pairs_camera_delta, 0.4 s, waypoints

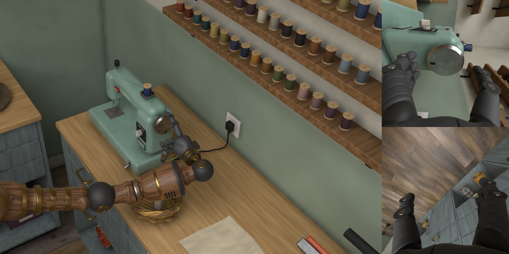R -84 840 1110, -5 77 64, 17 -63 76, 126, tips 0 -75 145, 23 74 147, 0 74 147, -23 74 147. L -81 11 1700, -51 -57 64, 5 -76 -64, 113, tips 0 67 145, 23 -64 147, 0 -64 148, -23 -64 147. Camera 2202, 5 -77 -64

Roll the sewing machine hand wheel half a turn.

R: position x=+0 y=+0 z=+0 | L: position x=-14 y=-17 z=+20 rotation rx=+0.0 ry=-3.5 rz=-3.3 grip=-25 thumb thumb_x=+0 thumb_y=-11 thumb_z=+0 index index_x=+0 index_y=+17 index_z=+0 middle middle_x=+0 middle_y=+16 middle_z=-1 ring ring_x=+0 ring_y=+16 ring_z=+0
